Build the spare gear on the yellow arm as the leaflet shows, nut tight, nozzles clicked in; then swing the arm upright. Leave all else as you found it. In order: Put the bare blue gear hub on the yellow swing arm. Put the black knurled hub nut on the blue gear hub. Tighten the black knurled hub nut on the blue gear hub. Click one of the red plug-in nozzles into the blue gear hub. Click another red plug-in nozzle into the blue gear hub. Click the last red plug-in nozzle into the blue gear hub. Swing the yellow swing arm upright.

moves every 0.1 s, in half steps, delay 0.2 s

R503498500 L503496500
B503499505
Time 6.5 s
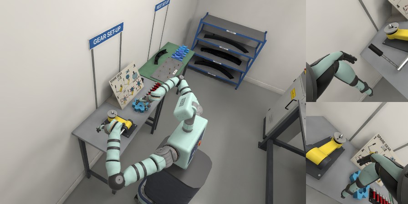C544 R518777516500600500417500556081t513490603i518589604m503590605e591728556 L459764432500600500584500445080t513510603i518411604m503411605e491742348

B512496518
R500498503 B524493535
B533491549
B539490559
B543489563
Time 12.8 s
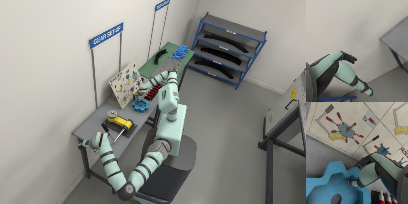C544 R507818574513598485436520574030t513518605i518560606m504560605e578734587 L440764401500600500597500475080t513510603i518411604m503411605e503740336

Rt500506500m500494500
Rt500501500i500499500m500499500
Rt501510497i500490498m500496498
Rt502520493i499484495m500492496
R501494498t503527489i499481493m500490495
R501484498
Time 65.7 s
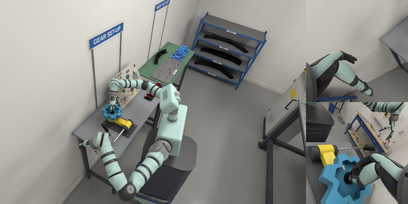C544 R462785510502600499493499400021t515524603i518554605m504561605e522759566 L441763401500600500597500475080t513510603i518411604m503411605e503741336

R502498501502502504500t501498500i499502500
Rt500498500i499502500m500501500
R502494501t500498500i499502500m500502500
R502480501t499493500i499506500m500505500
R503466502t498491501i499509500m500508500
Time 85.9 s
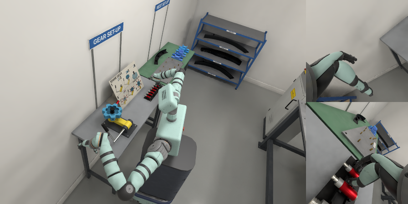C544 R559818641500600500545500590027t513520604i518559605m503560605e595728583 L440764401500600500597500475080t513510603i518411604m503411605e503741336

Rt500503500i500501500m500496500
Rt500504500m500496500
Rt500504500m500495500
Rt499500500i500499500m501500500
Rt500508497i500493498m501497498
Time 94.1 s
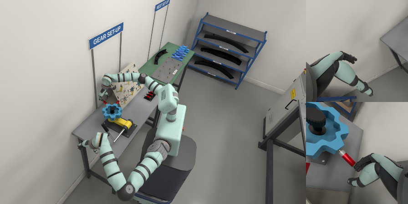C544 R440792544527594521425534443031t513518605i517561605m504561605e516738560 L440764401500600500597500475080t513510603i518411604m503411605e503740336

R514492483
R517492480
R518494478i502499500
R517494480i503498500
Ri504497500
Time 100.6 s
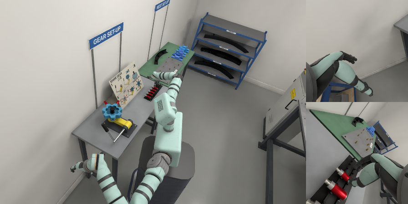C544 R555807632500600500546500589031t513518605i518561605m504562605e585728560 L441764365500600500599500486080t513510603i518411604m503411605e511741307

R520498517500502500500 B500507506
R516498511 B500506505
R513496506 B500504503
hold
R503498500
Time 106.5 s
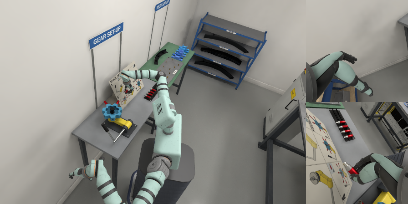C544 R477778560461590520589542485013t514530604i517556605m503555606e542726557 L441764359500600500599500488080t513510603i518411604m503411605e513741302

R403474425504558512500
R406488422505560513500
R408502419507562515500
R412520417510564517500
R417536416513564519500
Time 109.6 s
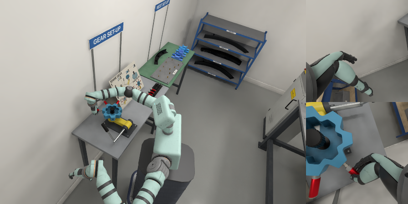C544 R430793510508570571500571430013t512530604i517555605m502555606e492743522 L441764358500600500599500488080t513510603i518411604m503411605e513740302

R516496501t503522491m502487494
R515496503
hold
R509498501498500499500
hold
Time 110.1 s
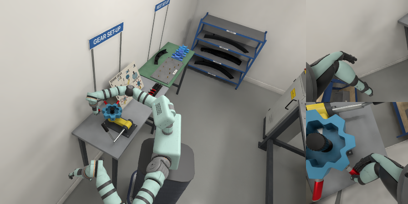C544 R432793510508570571500571430013t510530604i517555605m503555606e493743524 L441764358500600500599500488080t513510603i518411604m503411605e513740302

Rt503518493i500491497m500489495
R506496502t501507498i500497499m500496498
R505496503t500499500i500501500m500501500
R502496504t500499500i500501500
R500498503t500498500i500501500m500501500
R500498500t500498500i500502500m500502500
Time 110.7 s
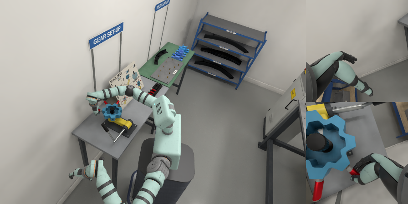C544 R432793510508570571501571429017t510528604i517557605m503557606e493743524 L441764358500600500599500488080t513510603i518411604m503411605e513740302

R497498500t501494500i500505500m500505500
R489498502500500503500t502491500i500507500
R480498501499498504500i500504500m500502499
R466496503501496506500t502495500i500501500
R456496504501496508500i500498500
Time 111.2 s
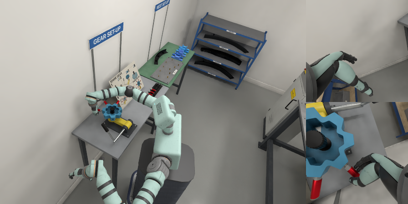C544 R429793510507571570500571429030t511520604i517563605m503561606e491744521 L441764358500600500599500488080t513510603i518411604m503411605e513740302

R463492508500498507500
R479486517501498506500
R497482522
R511484520
R516488511
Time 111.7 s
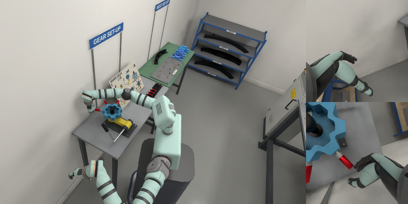C544 R420791512502570571498571430031t512518604i517561605m503561605e488743513 L441764358500600500599500488080t513510603i518411604m503411605e513740302

R519492504
R522494500
R523494502i501499501
R526494501i503499501
R528494502i504498501
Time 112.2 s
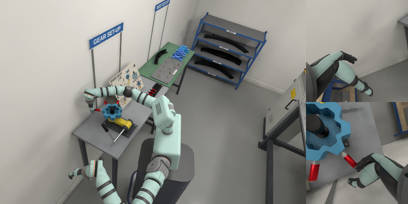C544 R423789514501570571498571430032t512518604i515562605m503561605e490742519 L441764358500600500599500488080t513510603i518411604m503411605e513740302

Ri505497500
Ri505496500
hold
Ri506495499
hold
R508496503i506494499
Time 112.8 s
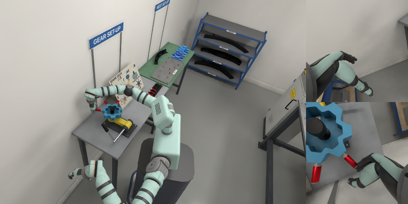C544 R424789514501570571497571430032t512518604i514563606m503561605e492741522 L441764358500600500599500488080t513510603i518411604m503411605e513740302

R498492503i506494500
R492480501
R491466503498496499500
R507462515498490499500
R527464528496480499500i498502500
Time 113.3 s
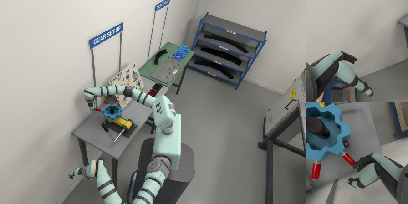C544 R423786514502571571497571430030t512518604i520558605m503561605e490740518 L442764358500600500599500488080t513510603i518411604m503411605e513740302

R557468552493466500500i497504500
R583472570491456499500
R599474579490450498500
R599474581488448496500
R599478581487448494500
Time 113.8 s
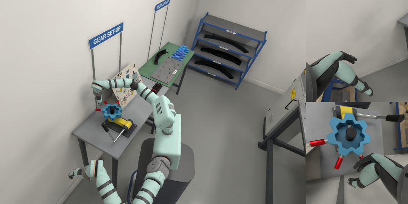C544 R435777526482574565519567428031t512518604i518561605m503561605e502735535 L441764358500600500599500488080t513510603i518411604m503411605e513740302

R599484579489446492500
R600490577488444489500
R602496578489442488500
R603502577490442486500
R602508574491442484500
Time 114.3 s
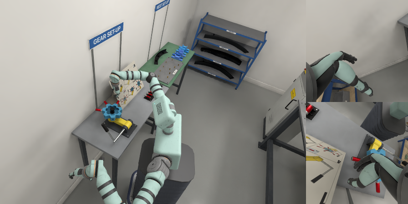C544 R464774550457582536561557445031t512518604i518561605m503561605e537729557 L441764358500600500599500488080t513510603i518411604m503411605e513741302

R602514571494440481500
R602518571497438481500
R600520570498440482500
R599522571501440481500
R596526572502440480500
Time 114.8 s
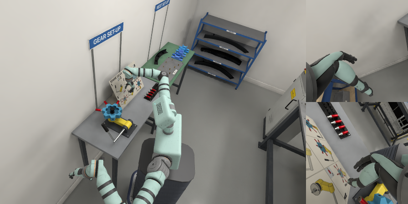C544 R488778567457590509588544482031t512518604i518561605m503561605e556726559 L441764359500600500599500488080t513510603i518411604m503411605e513741302

R595526574504442481500
R592526574505444482500
R591524576508444481500
R589526579510446482500e540494489
R586526579510448482500e537498489
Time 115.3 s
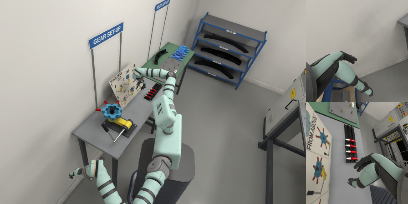C544 R516787589475596490588526539031t512518604i518561605m503561605e574723557 L441764359500600500599500488080t513510603i518411604m503411605e513741302

R585526581511448484500e535496488
R584526583515450486500
R582526582516452487500
R580528578516454487500
R566538563514462490500
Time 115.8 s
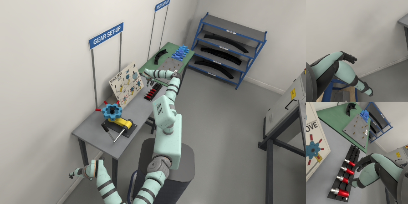C544 R537794610492599492565511575031t512518604i518561605m503561605e582722554 L441764359500600500599500488080t513510603i518411604m503411605e512741302

R545548544511472495500
R524544524507484497500e494516508
R510534510
R504518501
hold
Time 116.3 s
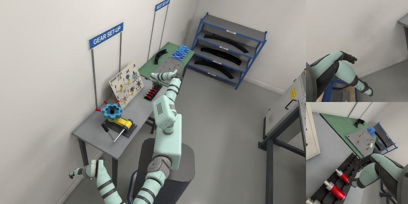C544 R550806623500600500544500590031t512518604i518561605m503561605e583723554 L441764359500600500599500488080t513510603i518411604m503411605e512741302

hold
hold
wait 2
R500498497
hold
hold
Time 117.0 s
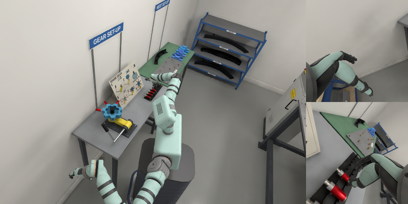C544 R550808623500600500544500590031t512518604i518561605m503561605e583724555 L441764359500600500599500488080t513510603i518411604m503411605e512741302

R501496498
hold
R501500498
R502510497
R502522497
R501534496
R501536496500502500500
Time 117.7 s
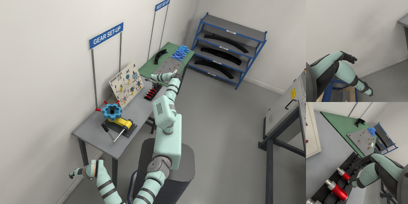C544 R550810623500600500544500590031t512518604i518561605m503561605e581725555 L441764359500600500599500488080t513510603i518411604m503411605e512741302

R501528498
R501516498
hold
hold
hold
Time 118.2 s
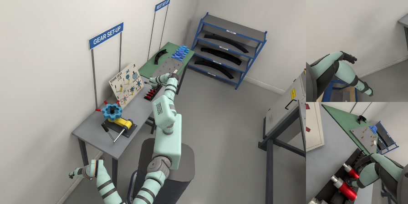C544 R550818623500600500545500589031t512518604i518561605m503561605e577726557 L441764359500600500599500488080t513510603i518411604m503411605e512741302

Rt500504500i500496500m500496500
R501498498
Rt500504500i500496500m500496500
Rt500504500i500501500m500496500
Ri500501500m500496500
